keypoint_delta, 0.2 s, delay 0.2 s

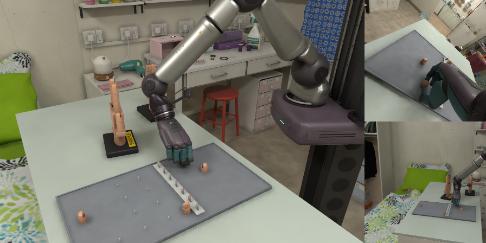R -7 515 728, 0 100 0, 54 0 -84, 6, tips 17 32 107, 18 62 109, 6 43 75, -10 40 67, -22 39 60. Base. Camera 528, 0 46 89, 100 0 0

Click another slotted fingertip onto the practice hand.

R500501501503500495497500504t501504497i501494496m500500497r500500496l501500497
